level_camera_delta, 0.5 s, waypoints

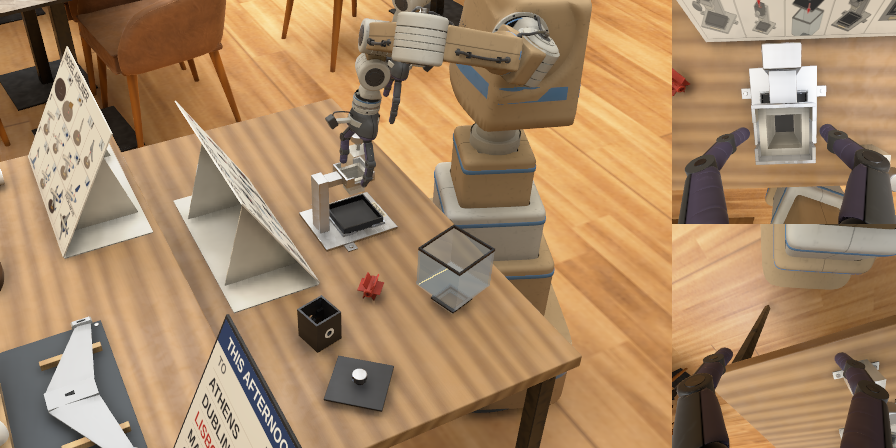R 126 1090 1857, -19 98 -1, 6 0 -100, 120, tips 0 -69 146, 0 68 146. L 27 1027 1474, -16 98 -8, -44 0 90, 82, tips 0 50 146, 0 -49 147. Base. Camera 1171, -1 63 78, 100 1 0

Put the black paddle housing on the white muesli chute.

R500500500500500500501t500500500i500500500 L500463487500499501539t500519500i500480500 B500500500
